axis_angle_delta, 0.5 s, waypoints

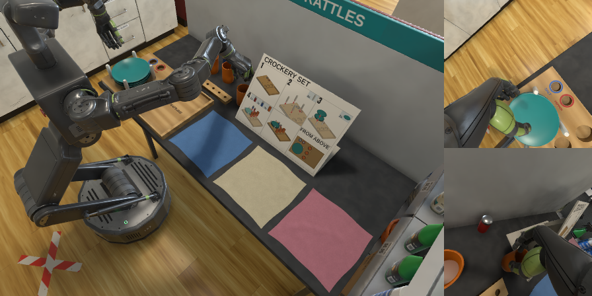R 660 -267 920, 0 0 -100, 65 -76 0, 25, tips 15 27 125, 24 67 125, 6 67 126, -10 40 66, -22 39 59. L 350 227 969, 11 -64 -76, 1 -77 64, 67, tips 15 -6 125, 21 -88 125, 4 -88 125, -12 -88 122, -27 -90 109. Base. Camera -18 -945 1753, 37 44 -82, 77 -64 0

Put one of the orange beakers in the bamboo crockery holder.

right position: -2.5 -1.3 0.1; rotation: -0.02 0.01 -1.00 20.6; gripper: 2.4; thumb: 0.0 0.0 0.0; index: 0.0 0.0 0.0; middle: 0.0 0.0 0.0; ring: 0.0 0.0 0.1; little: 0.0 0.0 0.0
left position: 0.0 0.0 0.0; thumb: 0.0 0.1 0.0; index: 0.0 0.0 0.0; ring: 0.0 0.0 0.0; little: -0.1 0.0 0.0
base: 0.0 0.0 0.0
